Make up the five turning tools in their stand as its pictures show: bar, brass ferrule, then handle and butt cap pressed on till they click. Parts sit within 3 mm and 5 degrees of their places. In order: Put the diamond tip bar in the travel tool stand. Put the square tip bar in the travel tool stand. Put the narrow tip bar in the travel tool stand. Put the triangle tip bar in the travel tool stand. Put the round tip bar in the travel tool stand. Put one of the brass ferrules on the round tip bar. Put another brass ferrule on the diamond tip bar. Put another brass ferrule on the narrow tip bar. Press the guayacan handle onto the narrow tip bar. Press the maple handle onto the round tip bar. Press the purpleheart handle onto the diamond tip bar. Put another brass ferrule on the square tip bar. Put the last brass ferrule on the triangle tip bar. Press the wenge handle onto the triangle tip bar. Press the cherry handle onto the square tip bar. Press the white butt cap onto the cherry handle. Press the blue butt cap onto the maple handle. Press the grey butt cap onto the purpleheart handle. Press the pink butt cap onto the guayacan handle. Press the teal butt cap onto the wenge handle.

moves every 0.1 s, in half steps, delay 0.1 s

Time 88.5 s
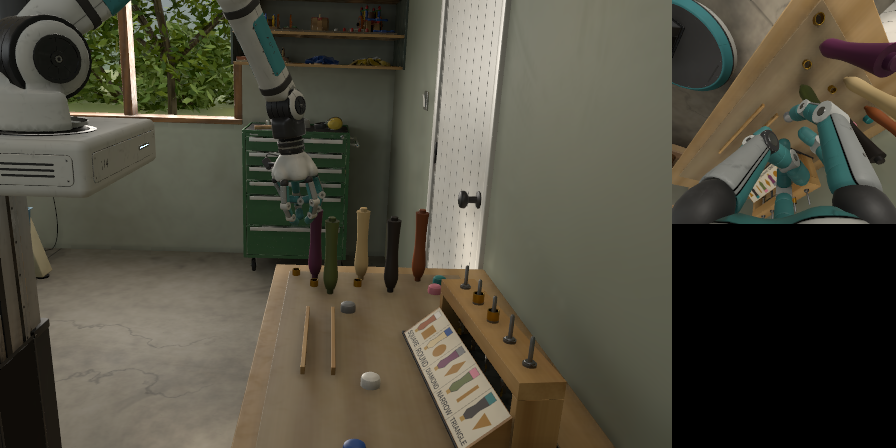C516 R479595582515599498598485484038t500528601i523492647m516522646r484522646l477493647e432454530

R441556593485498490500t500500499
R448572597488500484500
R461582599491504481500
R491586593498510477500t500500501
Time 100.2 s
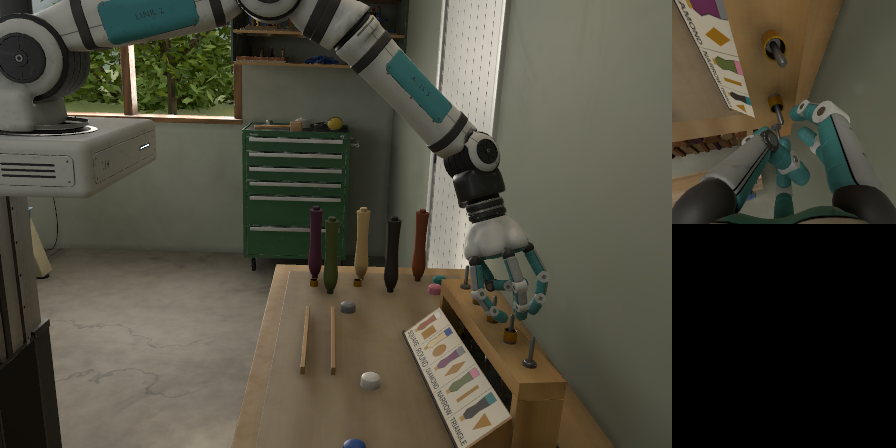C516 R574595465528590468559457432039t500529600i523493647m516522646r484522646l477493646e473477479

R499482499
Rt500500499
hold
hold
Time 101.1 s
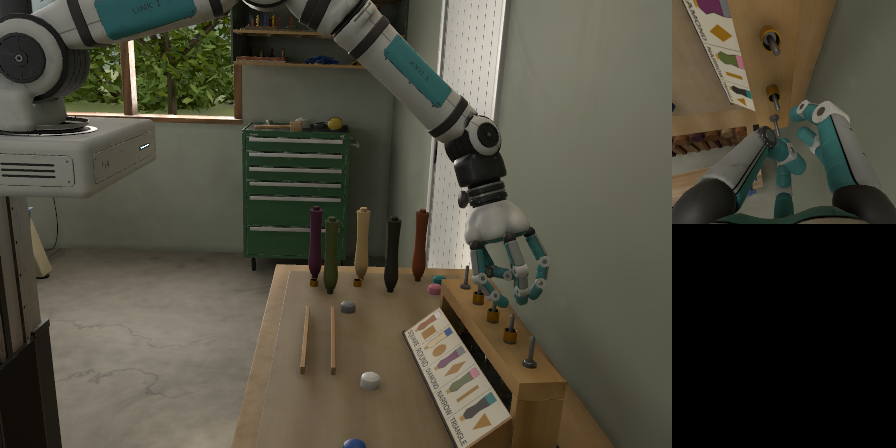C516 R573592467528591469560458431021t500507630i522493647m514520647r486520647l478493646e473475480

R455494569503494506500t500466516i508497500m505507500r495507500l492497500
R441494593504494507500t500479505i510496500m506509500r494509500l490496500
R434492608504492507500t500488501i509497500m505508500r495508500l491497500
R429492612504490510500t500492500
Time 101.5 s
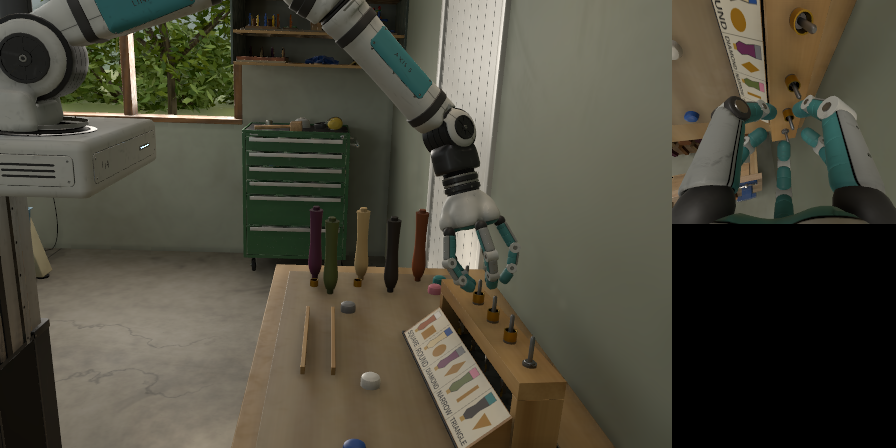C516 R561591486525593472565462434051t500468646i532489647m520528646r480528646l468489646e468468488

R428492613504490510500t500495500
R428494610505492509500m501501500
R428494610505492509500
R429492612504492510500
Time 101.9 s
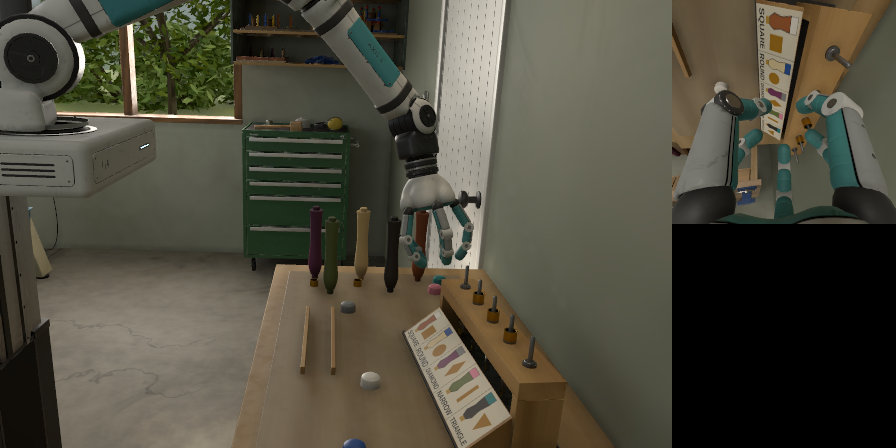C516 R546590511521595476571468438058t500463646i535488647m522530646r479530646l465488646e462462499

R429492612504492510500
R429492612505490509500
R429494612505490509500
R429492612505492509500
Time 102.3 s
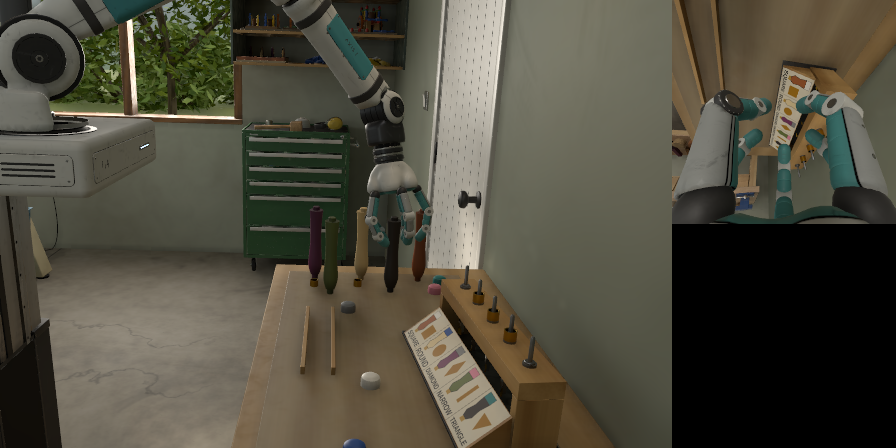C516 R531589536516597480578475442058t500463646i535488647m522530647r479530646l465488646e455460510

R429492612505492509500
R429492612505490509500
R428494610504490510500
R428494610504492510500
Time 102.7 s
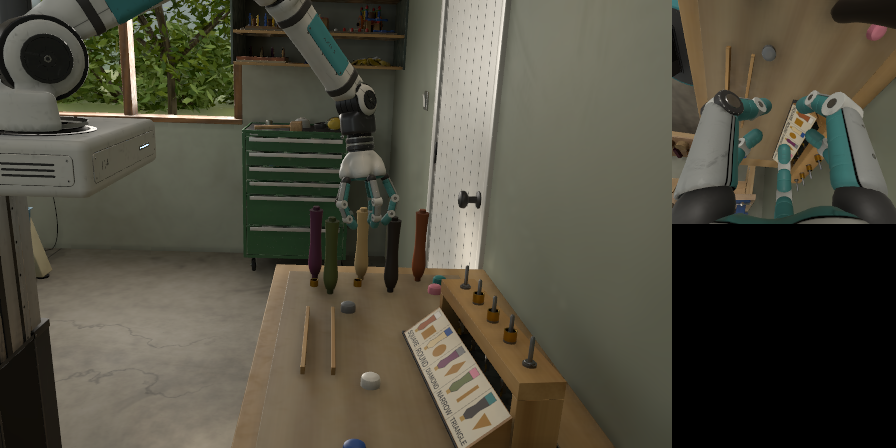C516 R516588560511598483583481447058t500463646i535488647m522530647r479530646l465488646e448460521

R431494611505492509500
R438494598505492509500
R449494577504494507500
R465502551504496504500
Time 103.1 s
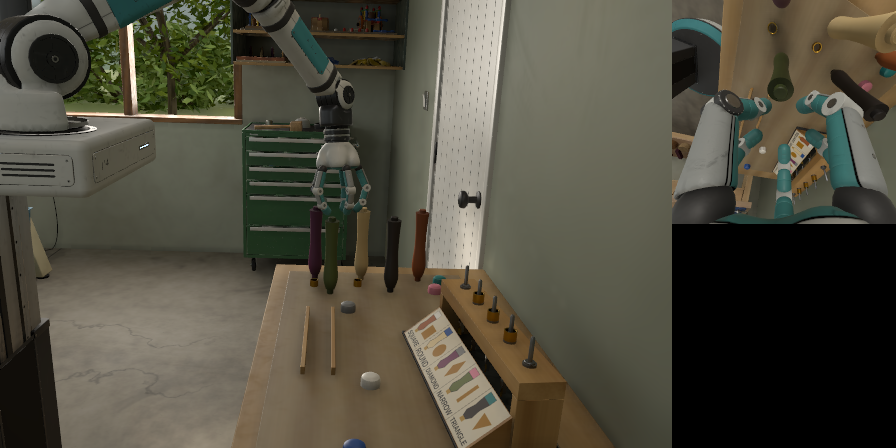C516 R502587582506599486586488451058t500463646i535488647m522530647r479530646l465488646e443464530

R482510525
R494512505
hold
hold
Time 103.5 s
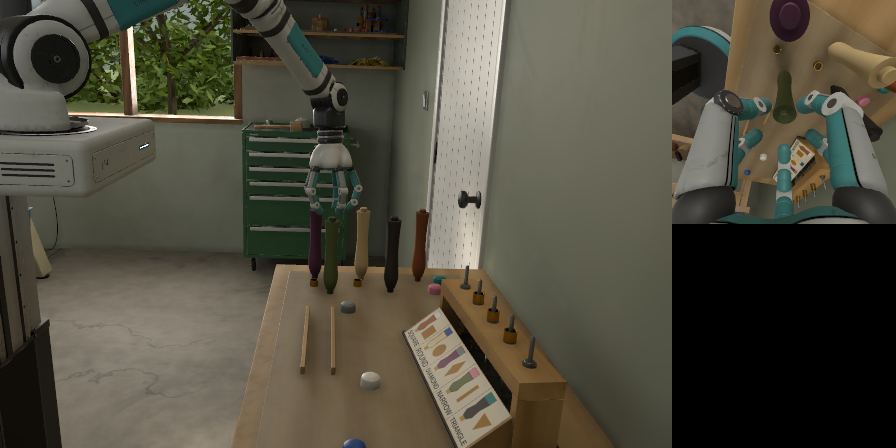C516 R500590585506599487587489452058t500463646i535488647m522530647r479530646l465488646e442466532

hold
R497510497500498500500t500501500i498501500m499499500r501499500l501500500
R497522500t500504500i495502500m497496500r503496500l504502500
R499534499t500508500i492503500m495493500r505493500l508503500
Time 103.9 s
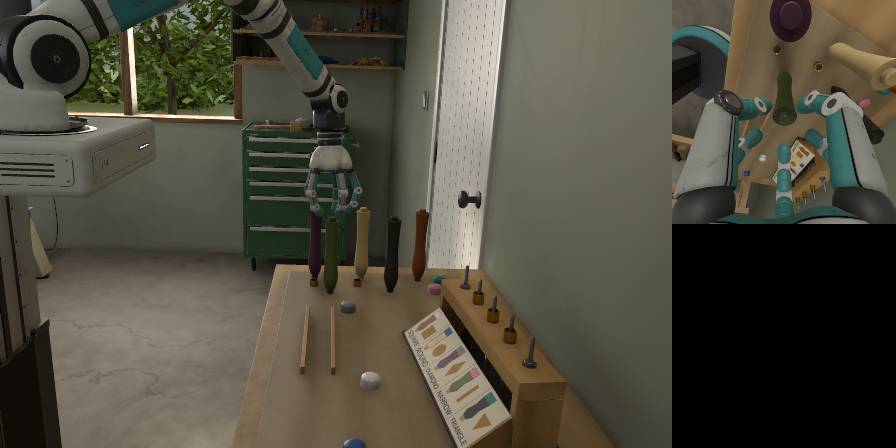C516 R500592585506599487587489452055t500464646i534489647m521529647r479529647l466489646e443468532

R499536499t500510500i490503500m494491500r506491500l510503500
R497536497t500511500i489504500m493490500r507490500l511503500
R497530497t500503499i495502498m497496498r503496498l504501498
R497522497t500512495i482506491m489485491r510485491l517506492
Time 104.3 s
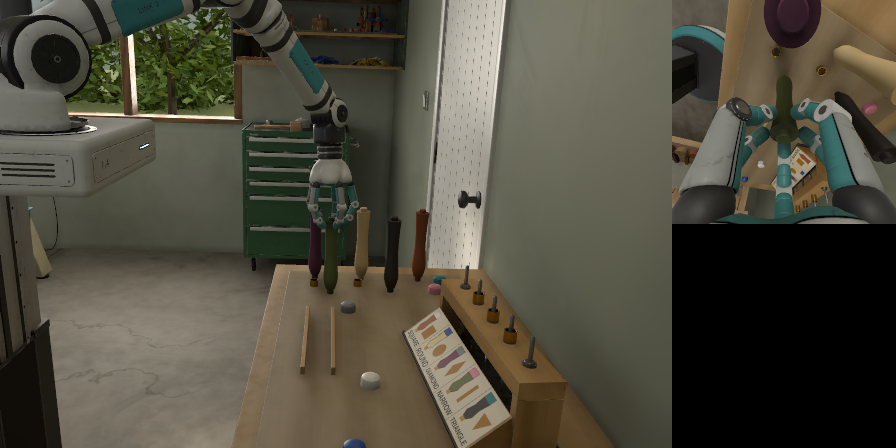C516 R500600586506599487587489452032t500476646i523493647m514519646r486520646l476492646e444473534

R499510499t500501500i498501500m499498500r501498500l501501500
R499504499t500499501i500500501m501501501r499501501l499500501
Rt500509496i486504492m492489493r509488493l514504493
Rt500520488i472509480m483477481r518476480l528509481
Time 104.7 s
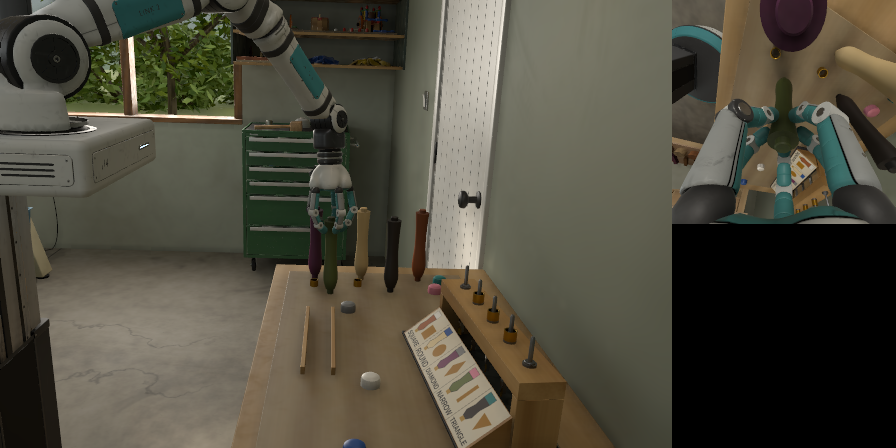C516 R500602586506599487587489452028t500477645i520494645m512517645r487518645l478493645e445474535

Rt500524484i466511474m480472475r521471474l533511475
Ri468510475m481474476r520473475
R497494497m481474477r519473476l532510476
Ri469510476
R497496497499500499500t500522486
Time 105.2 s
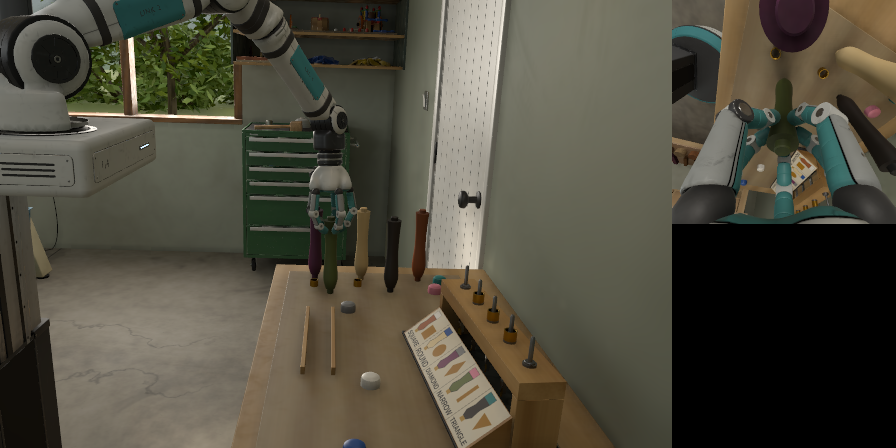C516 R500602586506599488587489452024t500479644i519494644m511516644r488517644l479494644e445474534

R497492497
R499482499
R499466499
R499448496
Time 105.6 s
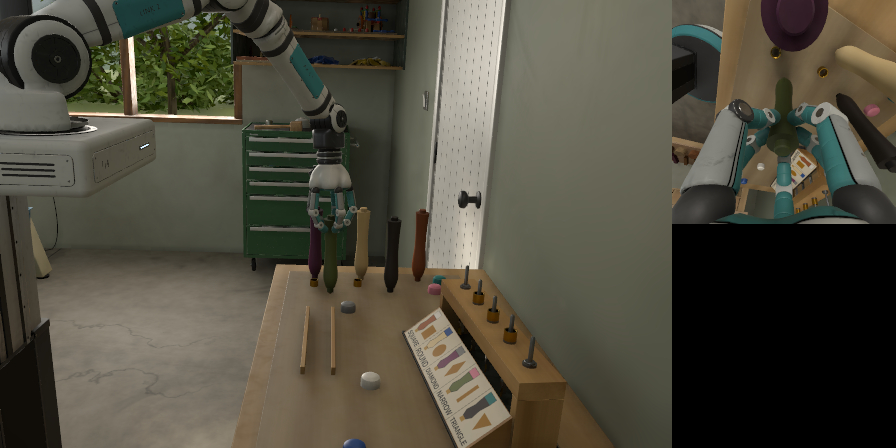C516 R500600586506599487587489452024t500479644i519494644m511516644r488517644l479494644e444472534

R502430487
R511414474
R524408456
R538408435
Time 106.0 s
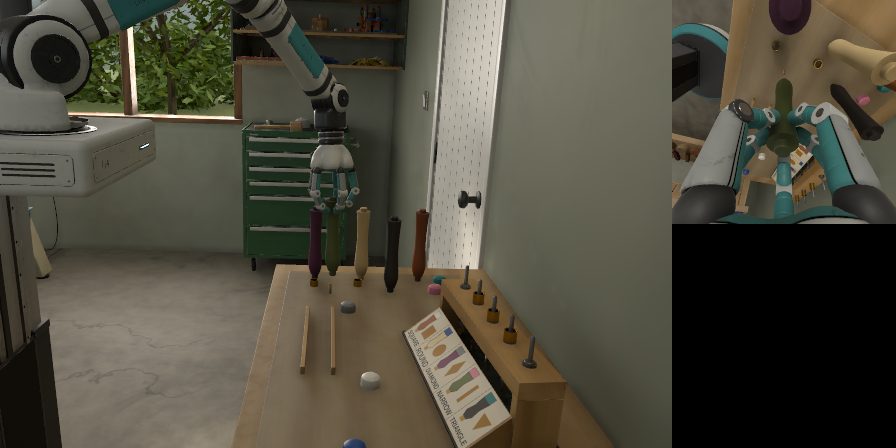C516 R502585582506599487587488453024t500479644i519494644m511516644r488517644l479494644e442461528

R547410418
R553408407
R555410403500498500500
R555412403
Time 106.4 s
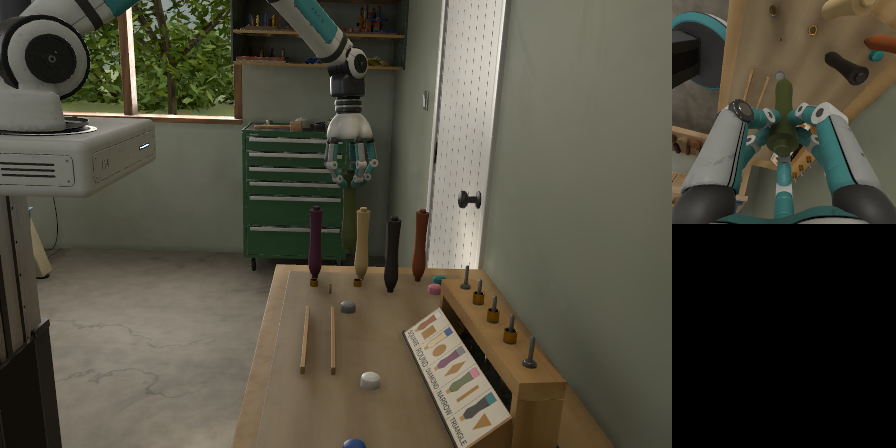C516 R513566565506599488587489453024t500479644i519494644m511516644r488517644l479494644e442449514

R555422406
R555438406
R555460403
R556476402
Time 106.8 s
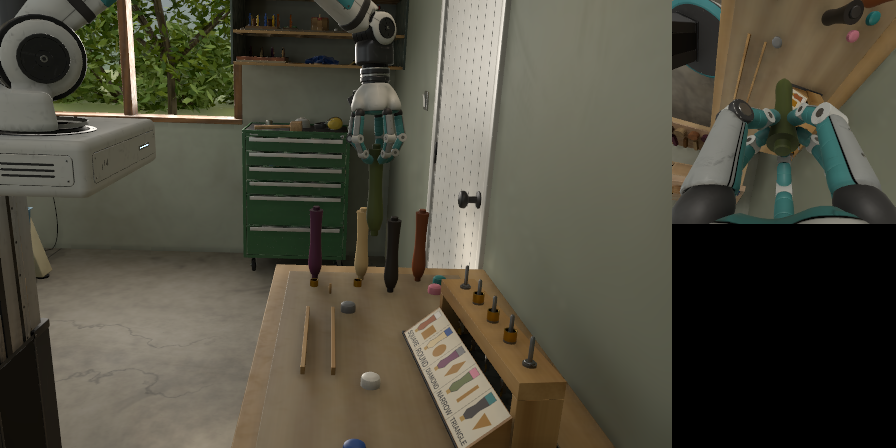C516 R526551545506599488588489453024t500479644i519494644m511516644r488517644l479494644e443444503

R555490403
R556496405499498499500
R556498405
R555496403
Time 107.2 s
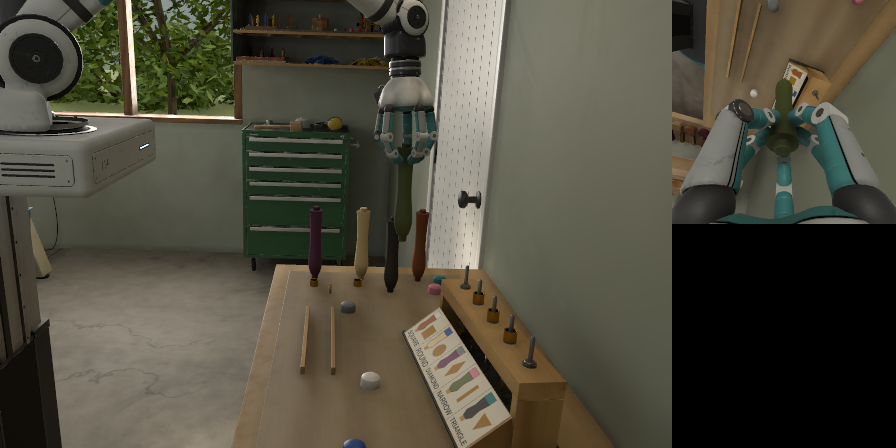C516 R538550524506599488588489454024t500479644i519494644m511516644r488517644l479494644e449445496

R555496403
R555496403
R555496403
R555498403
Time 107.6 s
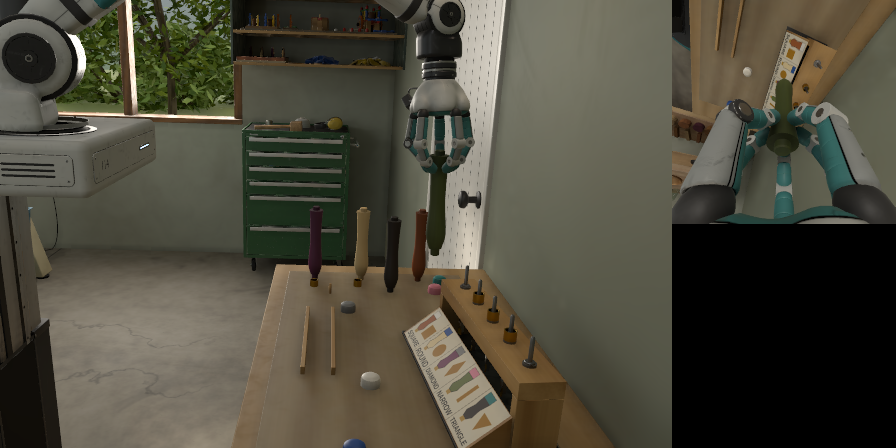C516 R551549504506599488588489454024t500479644i519494644m511516644r488517644l479494644e455450488

R555498403499498499500
R555498403
R553498407
R552498409
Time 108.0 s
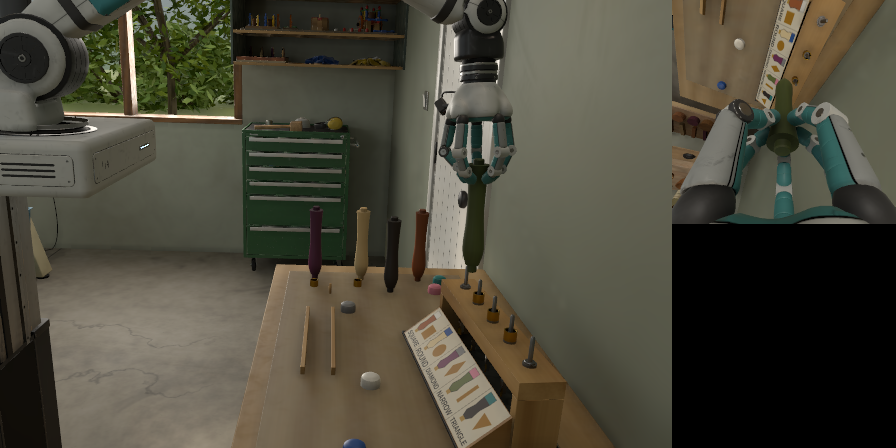C516 R563550483507599487588488455024t500479644i519494644m511516644r488517644l479494644e463458480

R546506420
R535518435
R521526458
R509524478
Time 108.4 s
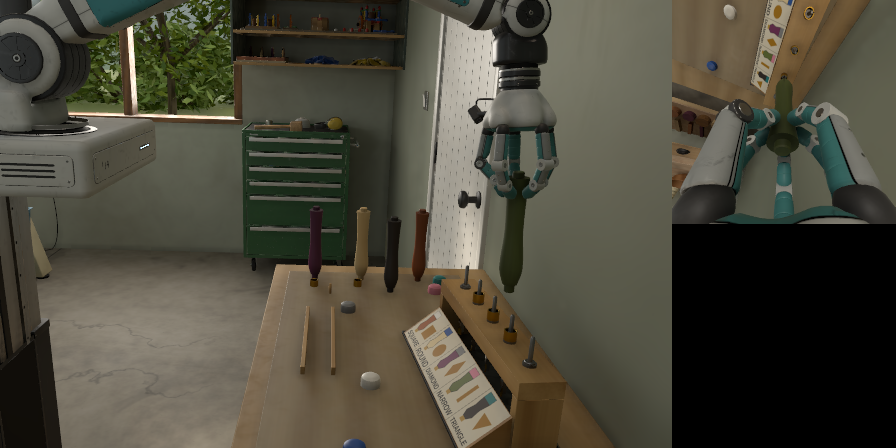C516 R573553468507599487588488455024t500479644i519494644m511516644r488517644l479494644e469468474

R502514493
hold
hold
R496496498
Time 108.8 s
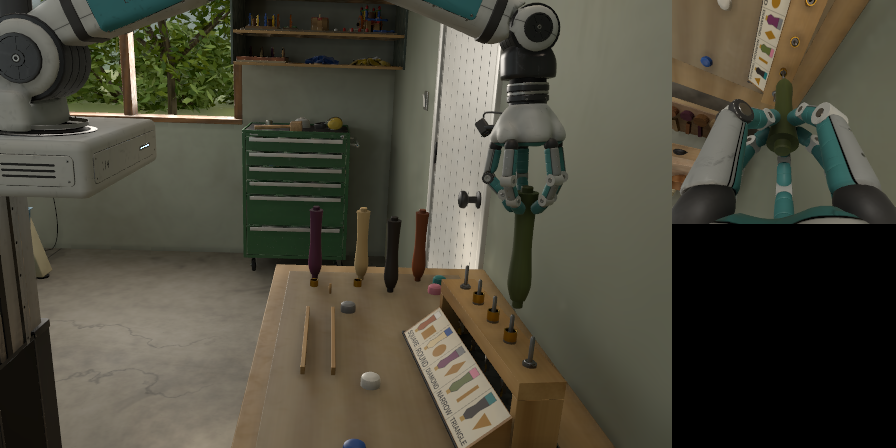C516 R574556466507599487588488455024t500479644i519494644m511516644r488517644l479494644e470469474

Ri469509477m482474477r519472475l533509475
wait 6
R496498498
hold
hold
hold
R497498497503498503500
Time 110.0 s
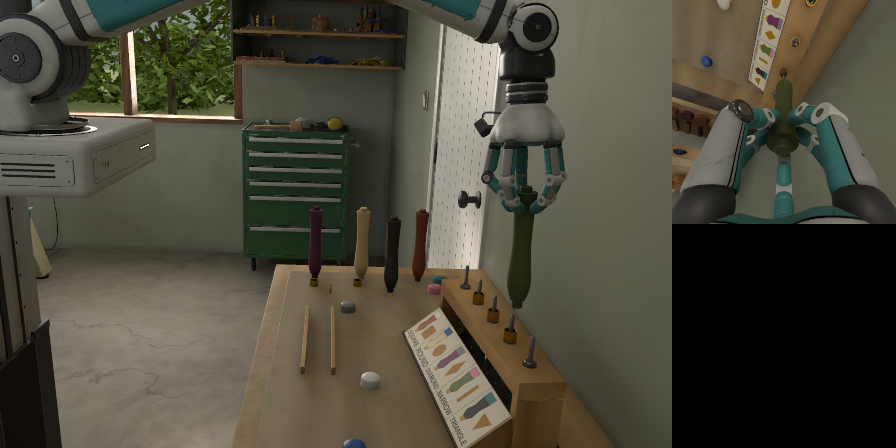C516 R574556466507599487588488455024t500479644i519494644m511515644r488516644l479493644e470469474

R497502497504498504500
R497506497506500503500
R496510498
R497514497501500501500
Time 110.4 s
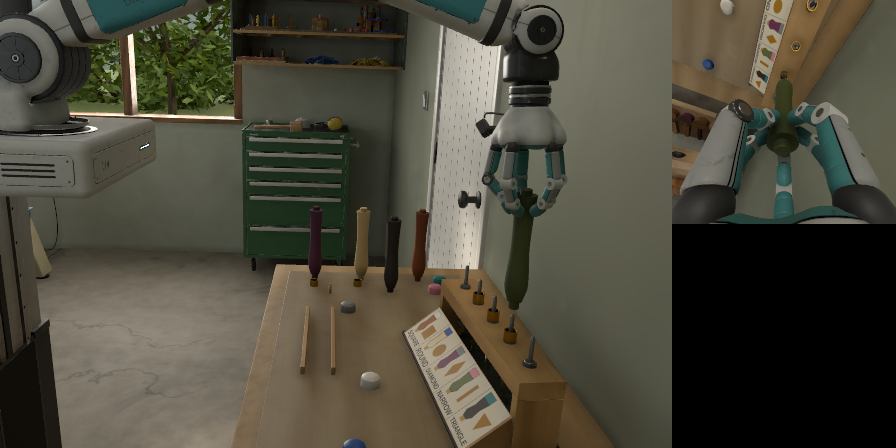C516 R574558466505599490589491455024t500479644i519494644m511515644r488516644l479493644e471471473

R497516497
R497514497
R496512498
R496508498
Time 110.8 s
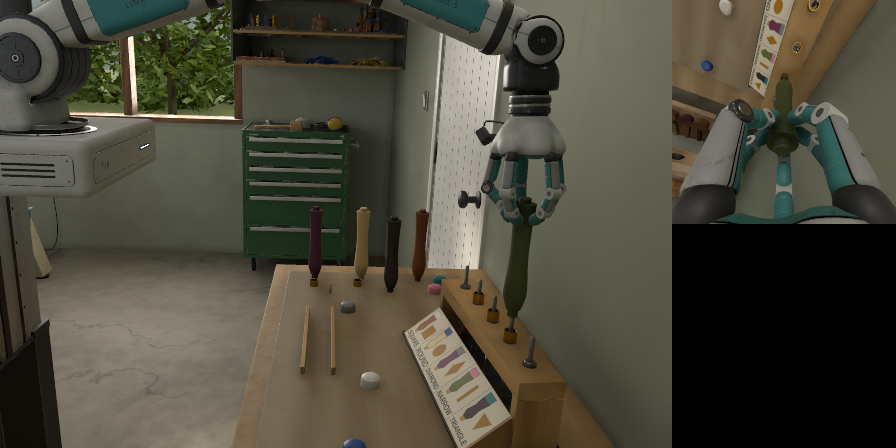C516 R574561466504599490589492455024t500479644i519494644m511515644r488516644l480493644e472473473

hold
hold
R497510497
R497524497
R496528498
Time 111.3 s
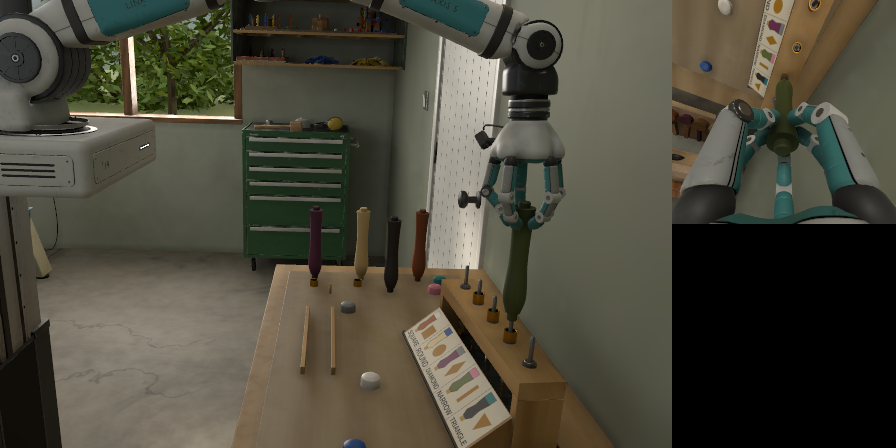C516 R574563466504599490589492455024t500479644i519494644m511515644r488516644l480493644e472474473

R496522498
R496520498
R496520498
R496522498
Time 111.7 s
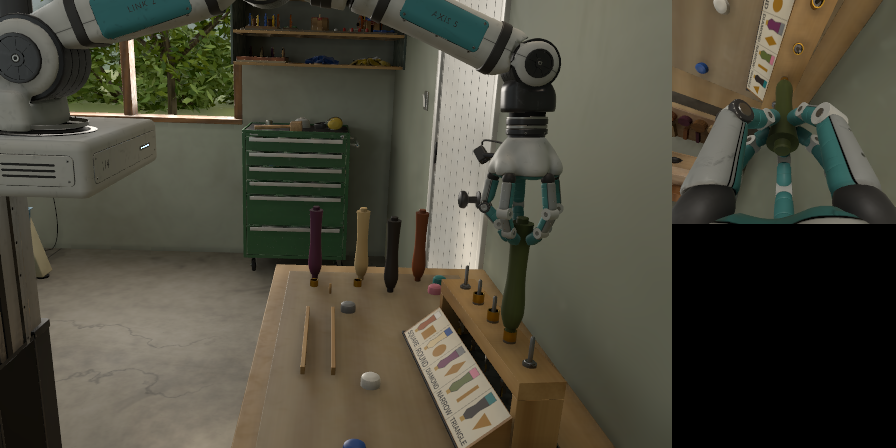C516 R574569466504599490589492455024t500479644i519494644m511515644r488516644l480493644e473476473

R496524498
R496530498
R496536498i469510476m481474477r519473476l531510477
R496538498
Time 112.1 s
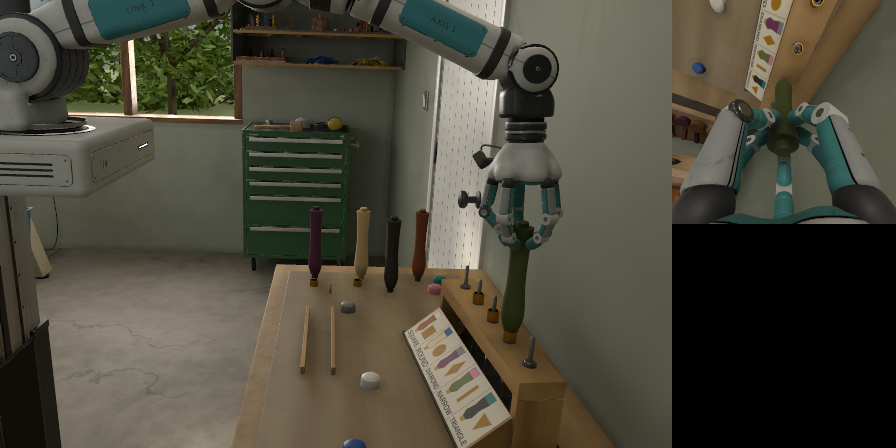C516 R574570466505599490589491455024t500479644i519494644m511515643r488516644l480494644e474477473

hold
hold
R493514498
R493492498
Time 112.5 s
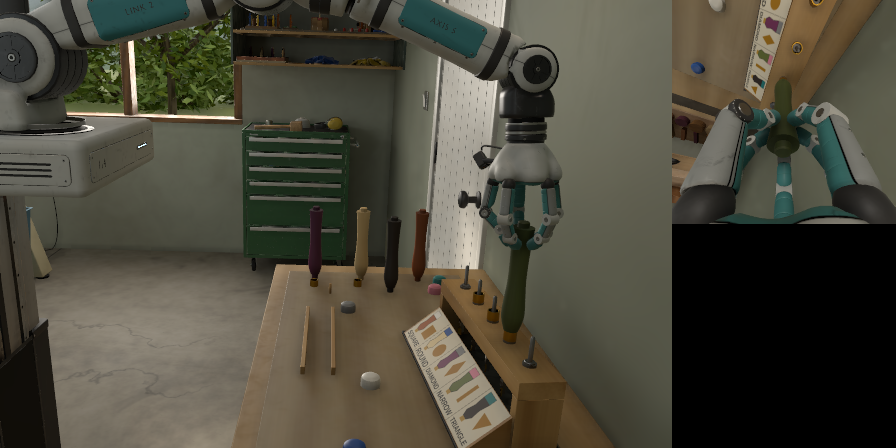C516 R574570466505599490589491455024t500479644i519495644m511516643r488517644l479494644e474477473

R496476498
R496462498
R494458497
R493468498
